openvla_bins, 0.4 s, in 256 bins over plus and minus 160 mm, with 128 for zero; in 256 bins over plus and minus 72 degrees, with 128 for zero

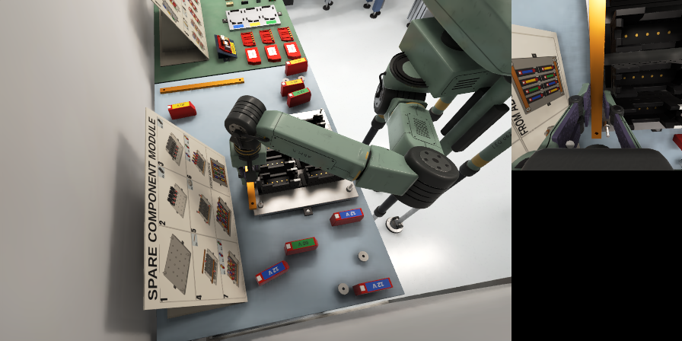R -18 12 771, 1 48 88, 99 -10 4, 19. Base. Camera 1596, -2 -49 -87

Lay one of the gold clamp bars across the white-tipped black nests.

128 131 132 129 128 128 23 128 128 128
